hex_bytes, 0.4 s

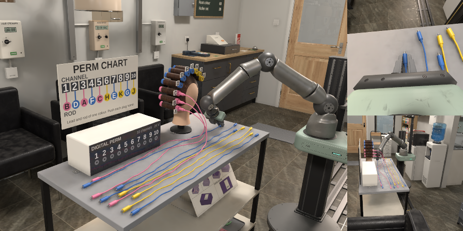R 292 611 1685, 45 71 54, 77 -1 -63, 11. Base. Camera 1429, 1 32 95, 100 -4 0

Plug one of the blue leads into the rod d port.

8BA7FF73F8A1803760FF8800800800
